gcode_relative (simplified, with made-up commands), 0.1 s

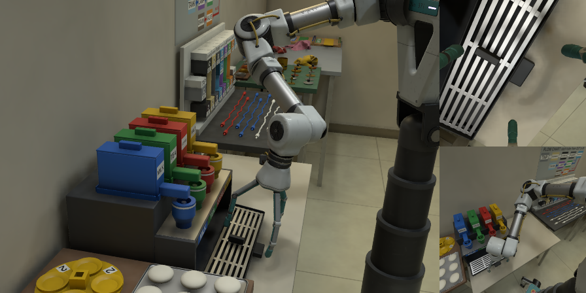R 431 26 65, 17 -8 -98, -89 41 -19, 146, tips 0 -80 199, 69 39 200, -69 40 200. Base. Camera 765 1079 742, -20 -91 -37, -98 20 3

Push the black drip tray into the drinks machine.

G91 G1 X-1.8 Y0.9 Z-0.7 A0.7 B0.3 C-3.3 S144.2
M100 (thumb) 0.0 3.4 -0.1
M100 (index) -2.6 -1.0 0.0
M100 (middle) 2.5 -1.5 0.1
